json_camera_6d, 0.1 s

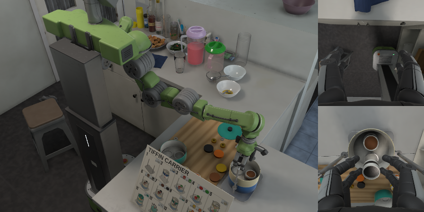R 383 252 1368, 4 75 66, -64 53 -56, 52, tips 19 -34 147, 18 34 146, -18 29 148, -18 -29 148. L -194 -331 2059, 4 75 66, 77 40 -50, 126, tips 18 74 147, 18 -74 147, -18 -74 147, -18 74 147. Base. Camera 1253, -5 -75 -66
{"right": {"position": [0.383, 0.252, 1.368], "rotation": [0.766, 0.398, -0.505, -0.642, 0.528, -0.556], "gripper": 0.052, "thumb": [0.019, -0.034, 0.147], "index": [0.018, 0.034, 0.146], "middle": [-0.018, 0.029, 0.148], "ring": [-0.018, -0.029, 0.148]}, "left": {"position": [-0.194, -0.331, 2.059], "rotation": [0.636, -0.531, 0.559, 0.770, 0.396, -0.500], "gripper": 0.126, "thumb": [0.018, 0.074, 0.147], "index": [0.018, -0.074, 0.147], "middle": [-0.018, -0.074, 0.147], "ring": [-0.018, 0.074, 0.147]}, "base": [0.000, 0.000, 0.000]}

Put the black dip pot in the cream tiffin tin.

{"right": {"position": [0.384, 0.266, 1.378], "rotation": [0.765, 0.399, -0.506, -0.642, 0.527, -0.556], "gripper": 0.052, "thumb": [0.019, -0.034, 0.147], "index": [0.018, 0.034, 0.146], "middle": [-0.018, 0.024, 0.147], "ring": [-0.018, -0.024, 0.147]}, "left": {"position": [-0.194, -0.331, 2.059], "rotation": [0.637, -0.531, 0.559, 0.770, 0.397, -0.500], "gripper": 0.126, "thumb": [0.018, 0.074, 0.147], "index": [0.018, -0.074, 0.147], "middle": [-0.018, -0.074, 0.147], "ring": [-0.018, 0.074, 0.147]}, "base": [0.000, 0.000, 0.000]}
